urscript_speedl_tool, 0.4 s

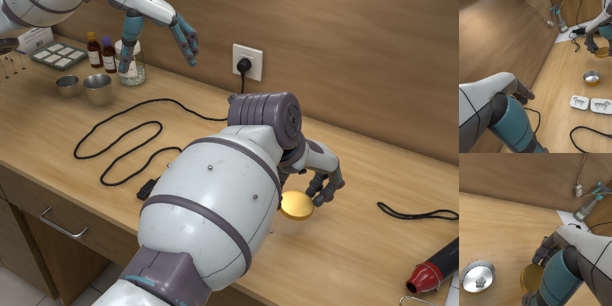R 125 605 579, -10 99 3, 92 8 38, 60, tips 21 15 153, 30 94 154, 6 96 154. L -152 468 842, 0 100 0, -97 0 -24, 119, tips 22 14 152, 30 -130 154, 6 -130 154. Camera 691, 0 65 76, 100 0 0

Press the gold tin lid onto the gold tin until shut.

speedl(in_tool([0.186, -0.051, 0.021, 0.09, 0.06, 0.01]), a=5) # right
rq_move(157) # right
set_thumb([0.000, 0.000, 0.000]) # right
set_index([0.000, 0.000, 0.000]) # right
set_middle([0.000, 0.000, 0.000]) # right
speedl(in_tool([0.000, 0.000, 0.000, 0.00, 0.00, 0.00]), a=5) # left
rq_move(0) # left
set_thumb([0.000, 0.000, 0.000]) # left
set_index([0.000, 0.000, 0.000]) # left
set_middle([0.000, 0.000, 0.000]) # left
